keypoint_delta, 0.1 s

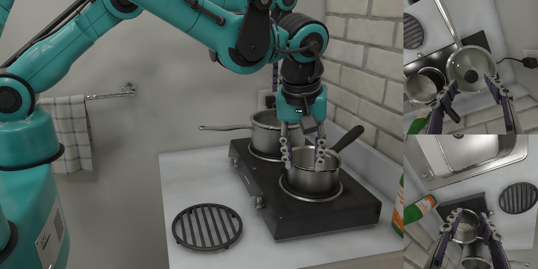R 188 316 585, 14 97 22, -93 6 35, 42. L 219 276 968, 0 100 -1, 1 1 100, 66. Camera 550, -2 39 92, 100 6 0

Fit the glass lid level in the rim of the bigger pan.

R500500500 L471461496501499500501500500
